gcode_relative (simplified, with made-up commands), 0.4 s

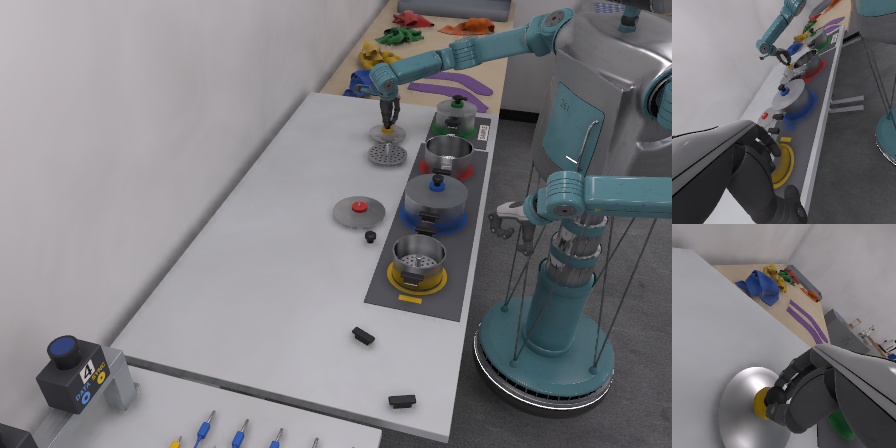R 438 -518 902, 0 0 -100, -65 -76 0, 19, tips 15 28 124, 22 64 125, 3 60 125. L 440 297 1008, 0 0 -100, -35 94 0, 29, tips 16 -17 107, 16 -77 107, 6 -44 74. Base. Camera 1037 1154 1796, -19 -78 -60, -97 24 0

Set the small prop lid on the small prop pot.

T1 G91 G1 X0.1 Y0.1 Z14.0 A0.0 B0.0 C0.0 S3.5
